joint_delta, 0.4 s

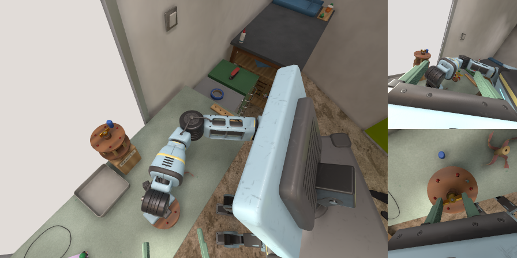R joints 106 8 -86 88 84 -94 -65, 472 23 966, 1 -2 -100, -59 -81 1, 45. L joints 81 54 -23 130 -72 49 3, 398 118 1297, 28 -95 -12, -95 -29 10, 110. Torso joints 449. Base. Camera 379 101 1757, -1 -51 -86, -100 -7 5

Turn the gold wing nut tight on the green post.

R498502502501500500527490 B500500500
